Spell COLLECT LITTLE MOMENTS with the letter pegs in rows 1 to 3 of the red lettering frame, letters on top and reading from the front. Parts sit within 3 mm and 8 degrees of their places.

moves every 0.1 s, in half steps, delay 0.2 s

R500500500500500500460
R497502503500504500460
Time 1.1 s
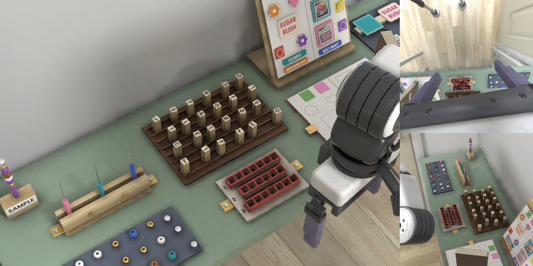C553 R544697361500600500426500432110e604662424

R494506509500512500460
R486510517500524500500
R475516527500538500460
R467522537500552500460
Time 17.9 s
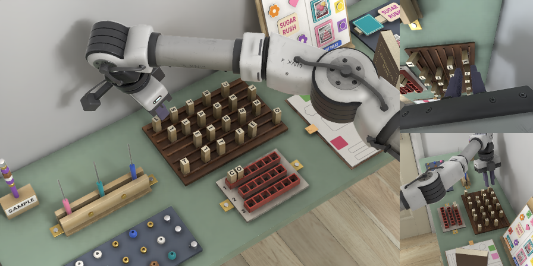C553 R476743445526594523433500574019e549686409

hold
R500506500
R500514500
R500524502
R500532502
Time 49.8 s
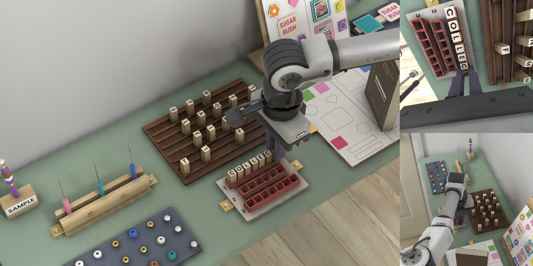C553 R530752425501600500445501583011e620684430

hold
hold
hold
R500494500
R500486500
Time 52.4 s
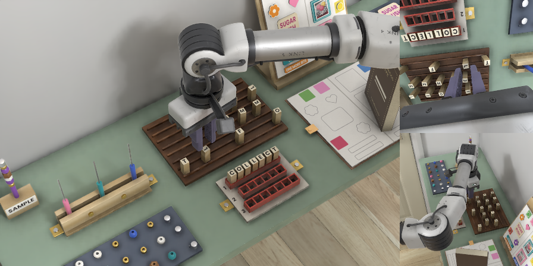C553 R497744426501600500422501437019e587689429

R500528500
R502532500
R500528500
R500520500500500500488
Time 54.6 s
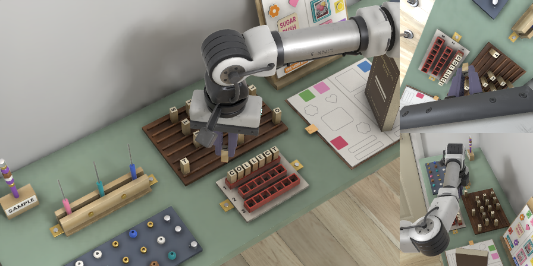C553 R509739415500600500406500534011e599680430

R525512473500568500500
R517510481500546500500
R508506492500522500500
R502502499500508500500
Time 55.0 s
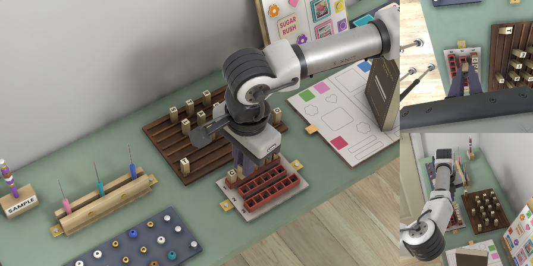C553 R515741408500600500440500580011e603677429

hold
hold
R500508500
R500516500
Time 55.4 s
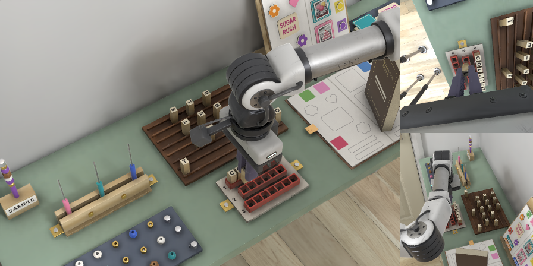C553 R516741408500600500446500584011e604676429

R500526500
R500530500
R500530500
R500524500
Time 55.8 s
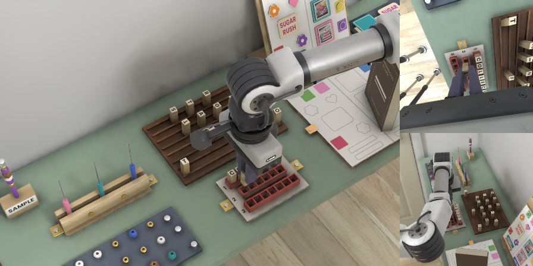C553 R516745408500600500445500584011e603679430

R500518500
R500516500
R500514500
R500512500
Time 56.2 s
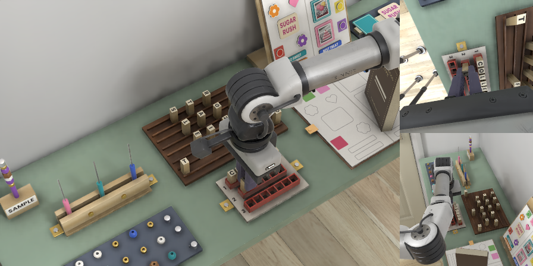C553 R516750408500600500445500584011e603681430

hold
hold
R500502500500500500510
R500502500500500500508
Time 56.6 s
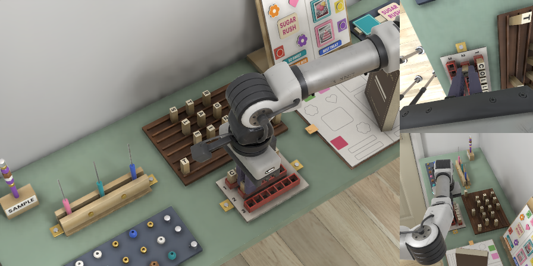C553 R516752408500600500445500584011e603681430

hold
hold
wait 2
R500498500
R500490500
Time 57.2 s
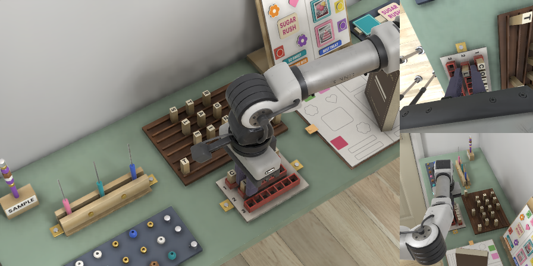C553 R516752408500600500445500584019e603681430

R500480500
R500468502500504500500e502494499
R496460507500512500500e501486496
R489462522500534500500e495482495
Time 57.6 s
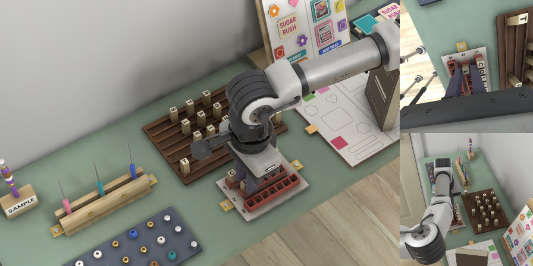C553 R516748408500600500446500584019e603680430

R481466539500558500500
R473480555500580500500
R466492566500598500500
R463500571500608500500
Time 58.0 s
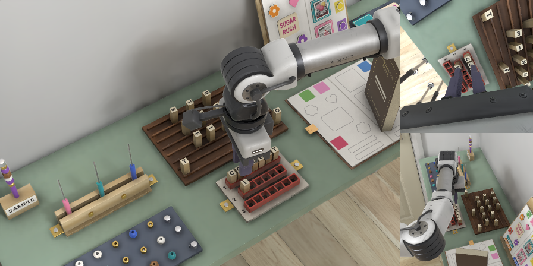C553 R512742415500600500481500598019e601676429

R460504573500612500500
R463508570500606500500
R469512563500594500500
R477512546502570500500
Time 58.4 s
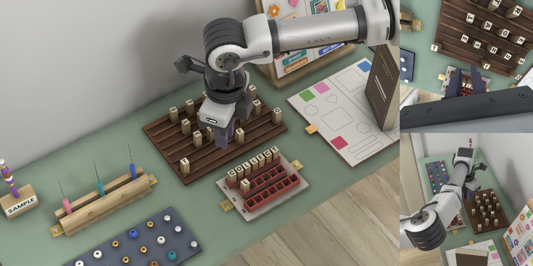C553 R505742430501600500555500583019e594675428

R485510529502546500500
R492504515502524500500
hold
hold
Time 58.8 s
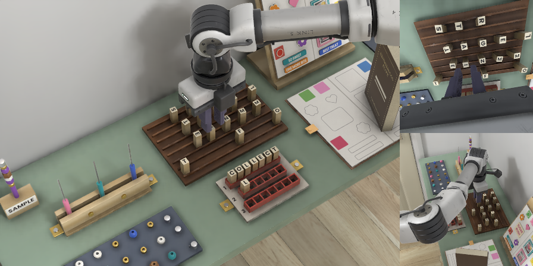C553 R501744437501600500582499557019e590676427

hold
R500510500
R498520500
R498528500
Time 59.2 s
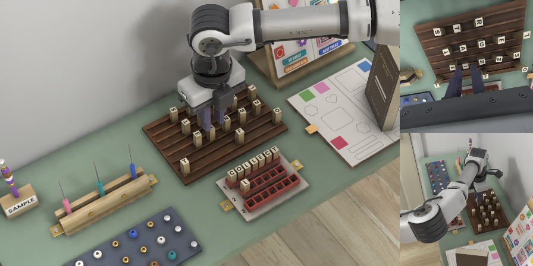C553 R501745437501600501582499557019e590676427

R500530500
R500528500
R500520500500500500488
R500510500
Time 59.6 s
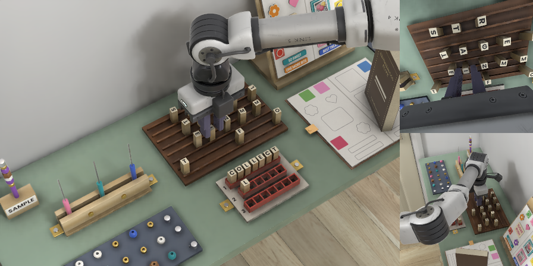C553 R501751437501600500582499557019e590678428

hold
hold
hold
R500490500
R500480498500498500500
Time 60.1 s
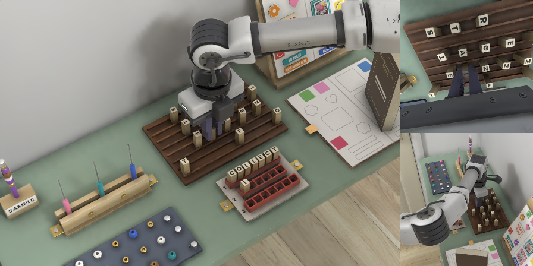C553 R501752437501600500582499557011e590679428

R507464489500486500500
R515456479500468500500
R525452465500442500500
R534456452500420500500
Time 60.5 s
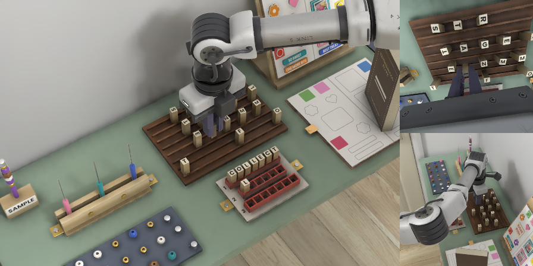C553 R502745435501600501576499565011e592676427

R541470440498400500500
R546484433498390500500
R546496433499390498500
R544502436500394498500
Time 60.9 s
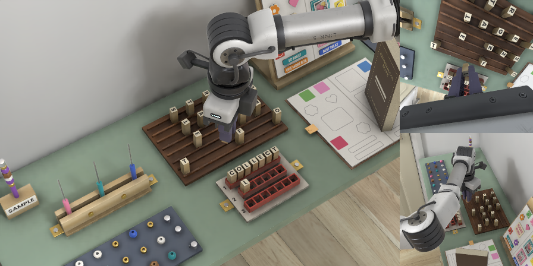C553 R510739423500600500519500598011e601673428

R535508445498408500500
R529512455498426500500
R519514472498454500500
R508512485500478500500
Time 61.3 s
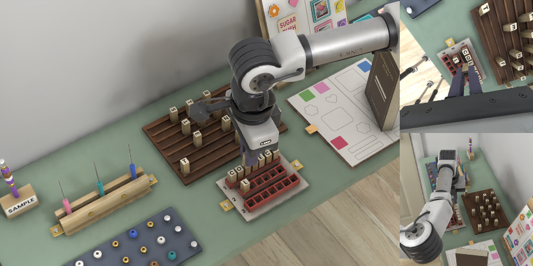C553 R518740412500600500454500589011e607676429

hold
R500502500500498500500
hold
hold
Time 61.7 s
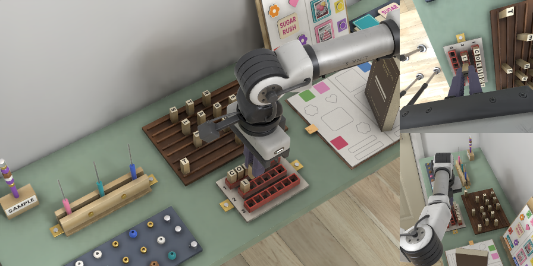C553 R519741410500600500445500584011e607677429

R500508500
R500516498
R500526498
R500530500
R500530502
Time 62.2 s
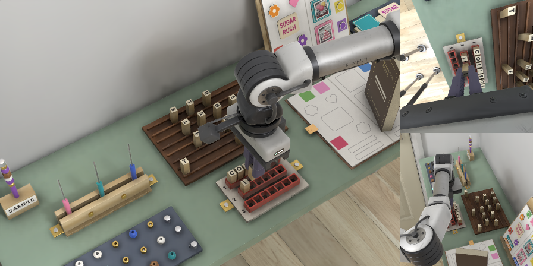C553 R519744410500600500445500584011e607679430

R500524500
R500520500
R500516500
R500514500
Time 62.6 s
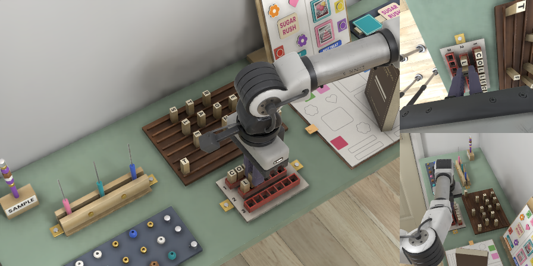C553 R519749410500600500445500584011e607681430

R500512500
hold
hold
R500502500500500500510
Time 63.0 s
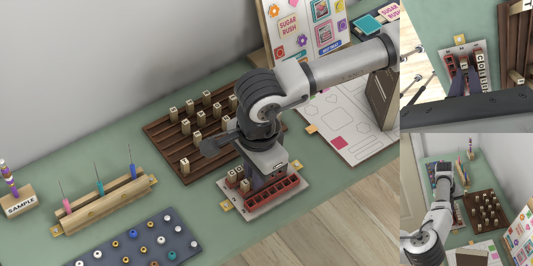C553 R519752410500600500445500584011e607682431

R500502500500500500508
hold
hold
R500498500
R500490500
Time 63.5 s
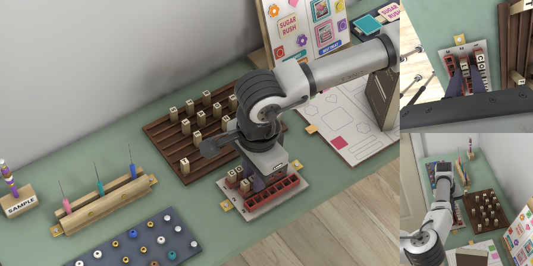C553 R519752410500600500445500584019e607682431

R500480500
R500468500
R496460501
R475460509500500502500
